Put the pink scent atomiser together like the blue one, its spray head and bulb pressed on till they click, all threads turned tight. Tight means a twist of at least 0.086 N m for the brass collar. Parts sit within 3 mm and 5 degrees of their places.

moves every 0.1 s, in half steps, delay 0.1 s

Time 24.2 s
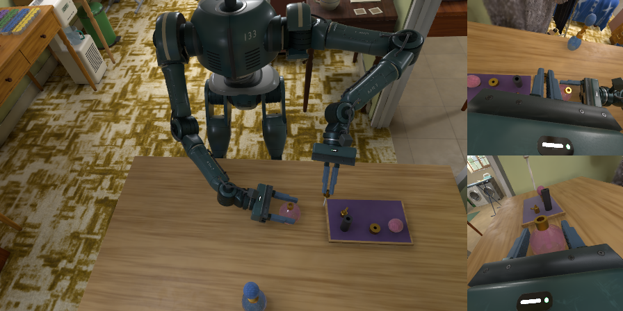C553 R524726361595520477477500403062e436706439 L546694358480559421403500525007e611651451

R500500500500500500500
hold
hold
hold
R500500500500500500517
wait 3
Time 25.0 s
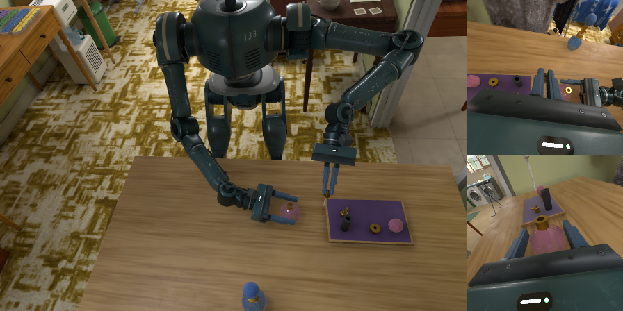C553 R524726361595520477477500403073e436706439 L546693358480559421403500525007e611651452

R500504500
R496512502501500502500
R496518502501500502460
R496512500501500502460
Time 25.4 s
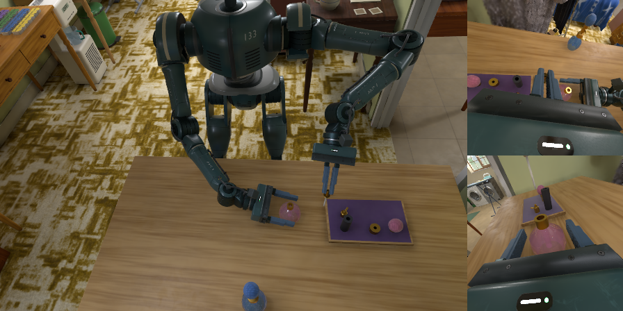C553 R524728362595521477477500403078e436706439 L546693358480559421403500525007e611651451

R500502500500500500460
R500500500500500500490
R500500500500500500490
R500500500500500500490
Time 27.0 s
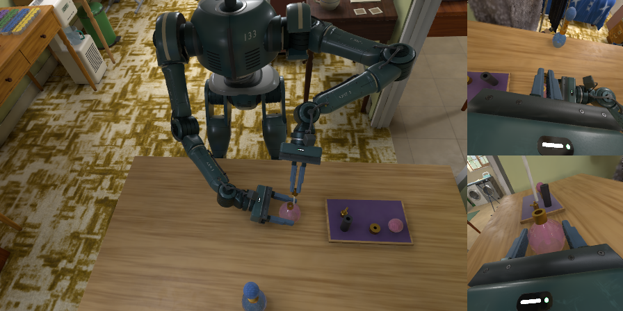C553 R524729361595521477477500403066e436706439 L522695361480558421403500525007e600652436

hold
hold
L503506501
L503512501
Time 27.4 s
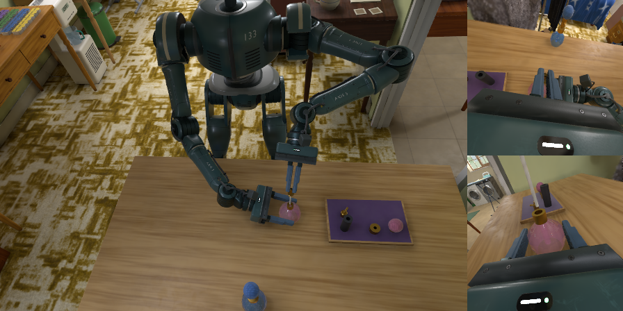C553 R524729361595521477477500403066e436706439 L522695361480558421403500525007e600652436

L503520501
L501528502
L500538500
L500542500
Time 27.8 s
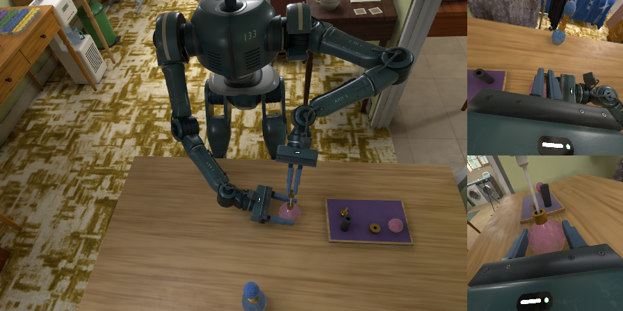C553 R524729361595521477477500403066e436706439 L522699361480558421403500525007e600654436

L500544500
L500542500
L500534500e495508496
L500526500
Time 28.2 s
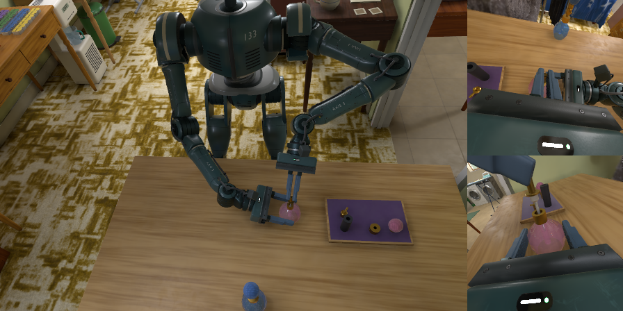C553 R524729361595521477477500403066e436706439 L522709361480558421403500525007e599659435

L500520500
L500520500
hold
L500506500
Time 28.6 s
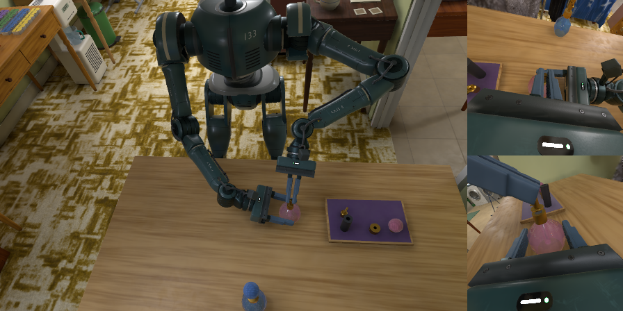C553 R524729362595521477477500403066e436706439 L522712361480558421403500525007e599660435

hold
hold
L500500500500500500500
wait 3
L500500500500500500510
hold
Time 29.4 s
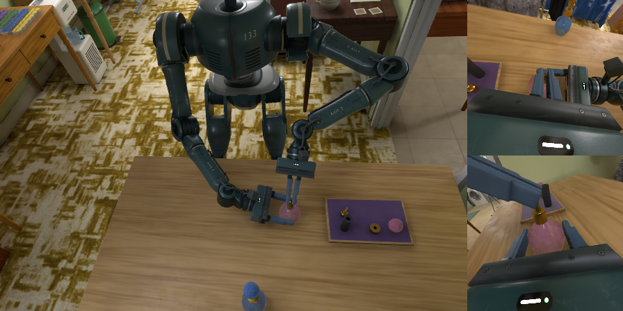C553 R524729362595521477477500403066e436706439 L522713361480558421403500525009e599660435

hold
hold
L500492500500500500529
L502472499503498501500
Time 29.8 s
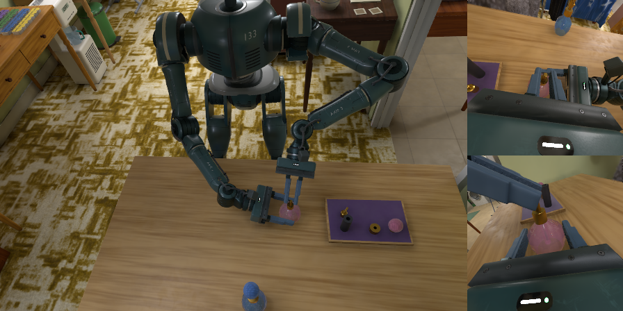C553 R524729362595521477477500403066e436706439 L522712361480558421403500525026e599660435

L512454496504492503500
L528454492506480503500
L539468488510470506500
L545486487513466507500
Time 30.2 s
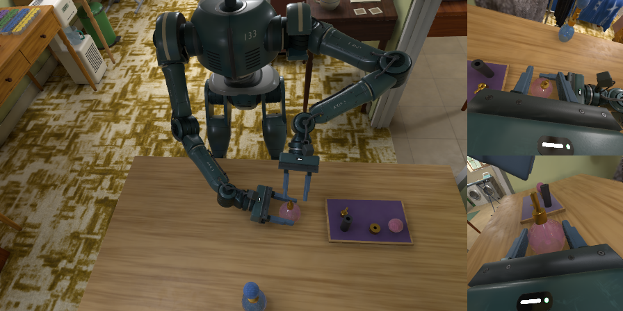C553 R524729362595521477477500403066e436706439 L527704360488561422401496512046e600656435

L548502488513464507500
L546510489513464507500
L545514487513464507500
L546514489511464508500
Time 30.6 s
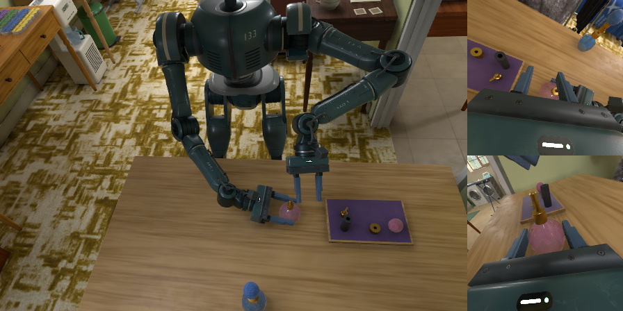C553 R524729362595521477477500403066e436706439 L537705357505568427401491486046e599655434

L546514489511466508500
L547514491513464507500
L546512489513464507500
L544512490513464507500
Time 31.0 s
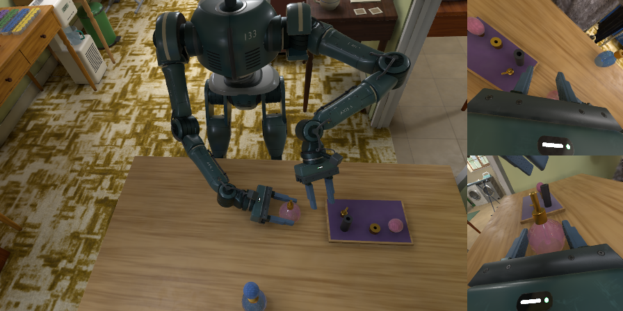C553 R524729362595521477477500403066e436706439 L547708355518575436409488460046e597656433

L544514490513466507500
L544514493513466507500e490494490
L544512493510464506500
L543510491510464506500
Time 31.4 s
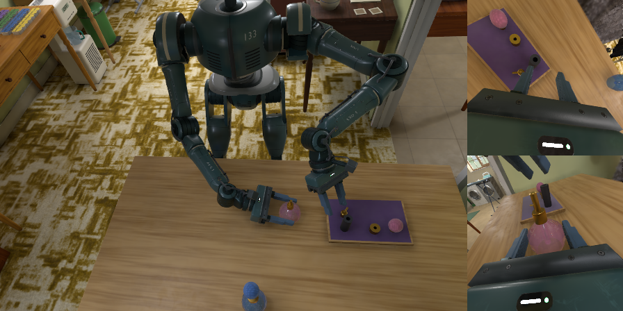C553 R524729362595521477477500403066e436706439 L555710354528580447421488440046e596656431

L543512491513466507500
L545512492513464507500
L545514492513464507500
L544514493511466508500
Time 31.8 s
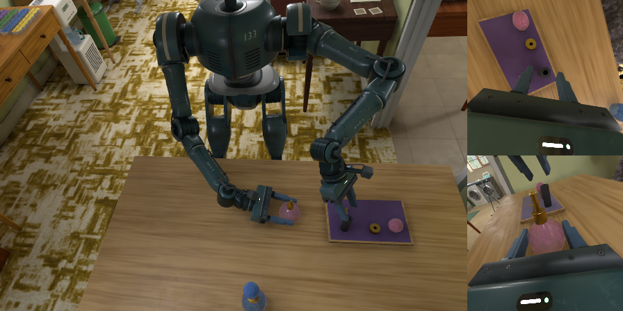C553 R524729362595521477477500403066e436706439 L564713352536586463440491421046e593656429

L545514492511466508500
L545514492513466507500
L546516489512466505500
L549518490510468506500
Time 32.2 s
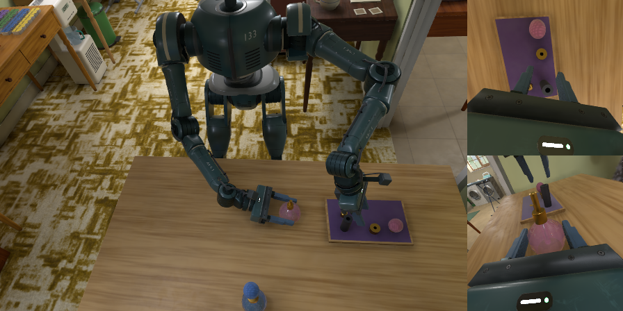C553 R524729362595521477477500403066e436706439 L574716350538590480462496408046e590658427

L546520489507474505500
L542518489504484503500
L531516490503492501500
L518508495
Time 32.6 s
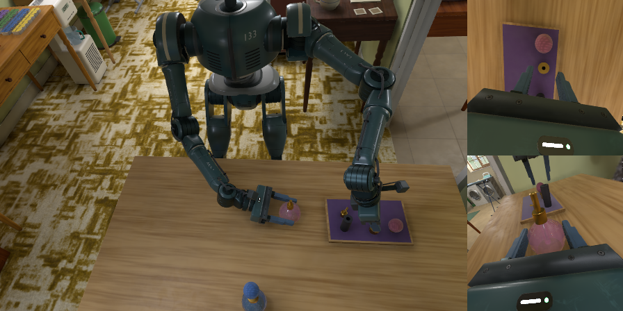C553 R524729362595521477477500403066e436706439 L583720348538592491478499403046e586660424

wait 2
L500500500
hold
L498500501
L498500501
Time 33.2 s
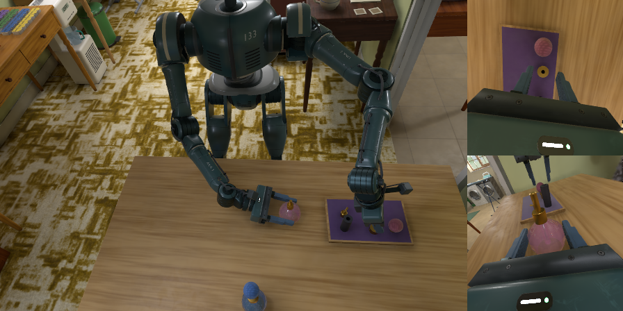C553 R524729362595521477477500403066e436706439 L584720348538592491478500402046e585660424

hold
hold
L502518499
L504536500
L504550500
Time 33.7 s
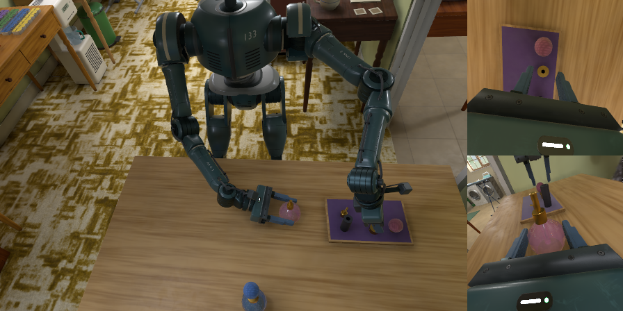C553 R524729362595521477477500403066e436706439 L584721348538592491478500402046e585661423

L504550500
L504544500e492512498
L503534501
L502518499
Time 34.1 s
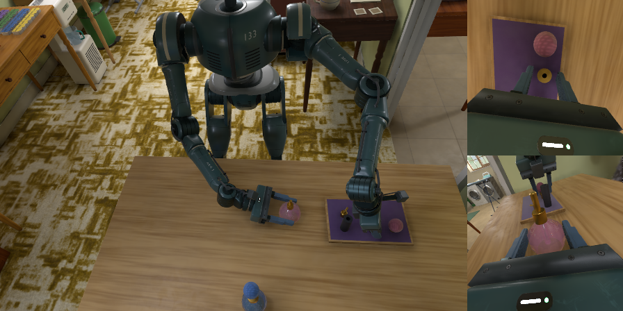C553 R524729362595521477477500403066e436706439 L585732348538592491478500402046e584665423

hold
hold
L500500500500500500460
L500500500500500500460
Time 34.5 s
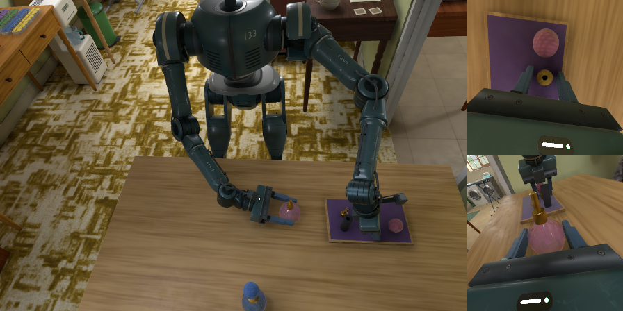C553 R524729362595521477477500403066e436706439 L585734348538592491478500402045e583666423

L500500500500500500460
hold
hold
hold
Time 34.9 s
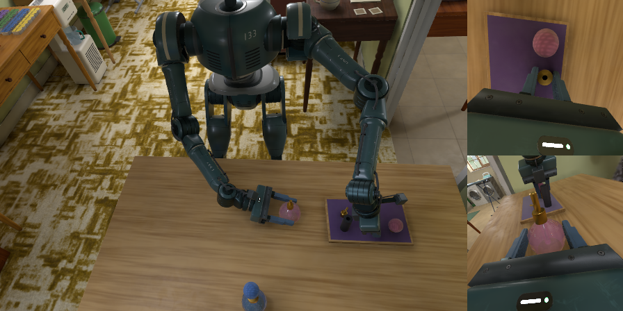C553 R524729362595521477477500403066e436706439 L585734348538592491478500402028e583666423

L501496502
L500476500
L498452501500502500500
L484432504500514500500
L470428507500524500500
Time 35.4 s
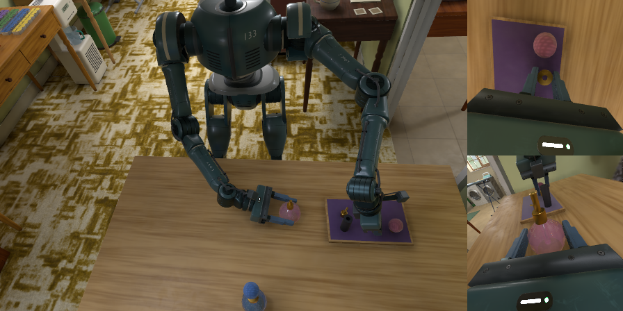C553 R524729362595521477477500403066e436706439 L585727348538592491477500403027e586662424

L462440509500532500500
L457458509500536500500
L456474510500536500500
L456482510500536500500
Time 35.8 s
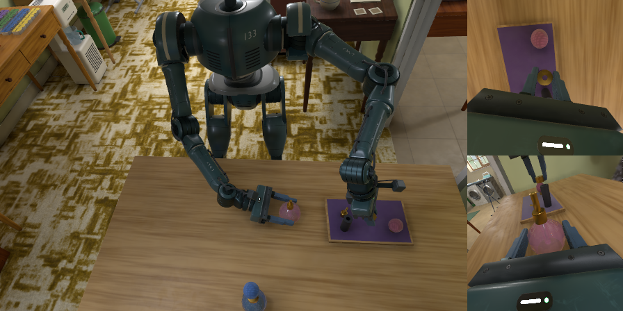C553 R524729362595521477477500403066e436706439 L577716350535592482454499411027e591658427

L456488510500538500500
L456490510500538500500
Re500502500 L454490511500538500500e508490507
L454490511500536500500e507486505
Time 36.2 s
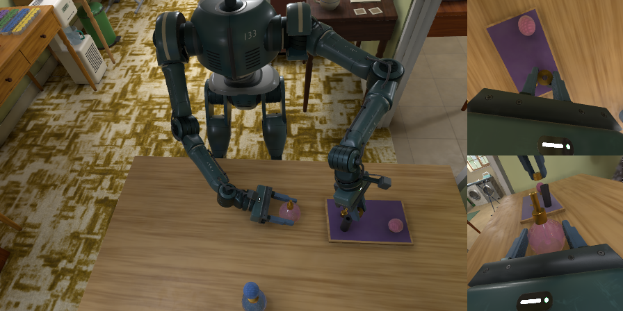C553 R524729362595521477477500403066e436706439 L567713352528592473432500427027e593656429

L454492511500536500500e508490507
L454492511501536502500e505498504
L454490511501536502500
L454490511500538500500
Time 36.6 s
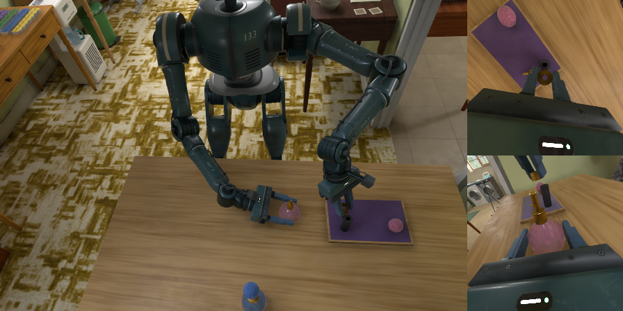C553 R524729362595521477477500403066e436707439 L559712354521592467417500444027e594655430

L454490511500538500500
L452488512500536500500
L453490514500536500500
L453490514500538500500
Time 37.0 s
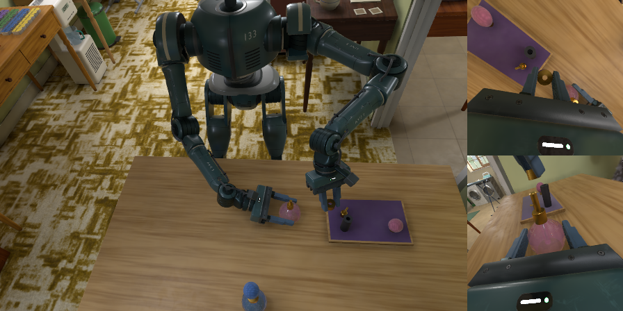C553 R524729362595521477477500403066e436706439 L547710357511592463404500472027e594655430

L453490514500538500500
L450492513498536501500
L448492514498536501500
L448494517500536500500
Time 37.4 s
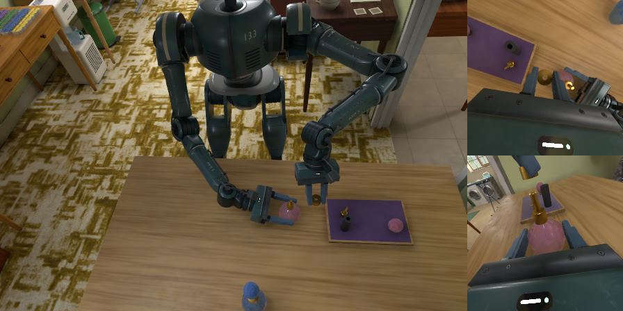C553 R524729362595521477477500403066e436706439 L537708359500592460400500499027e594655430

L448494517500532500500e490494490
L447498515500528500500e486494487
L453502514500520500500e484496486
L461506512501512502500
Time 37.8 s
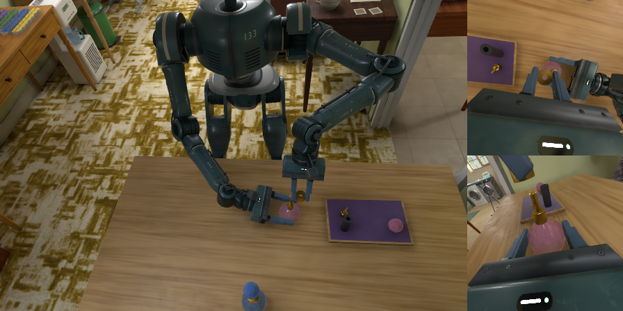C553 R524729362595521477477500403066e436706439 L528707362493592461402500519027e592654428

L477504508
L491502505500502500500
hold
L502500499
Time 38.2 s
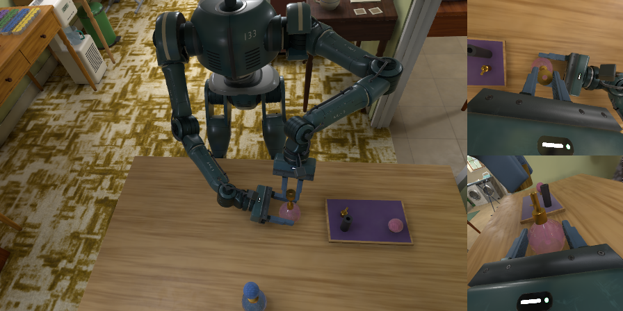C553 R524729362595521477477500403066e436706439 L522708364490592462403500525027e590654427

L501500497
L501504488
L500508482
L499514485
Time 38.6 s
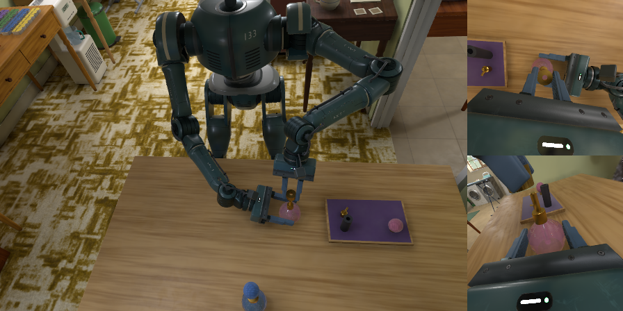C553 R524729362595521477477500403066e436706439 L522708363490592462403500525027e589655426

L499518494
L500522500
L500524500
L500526500
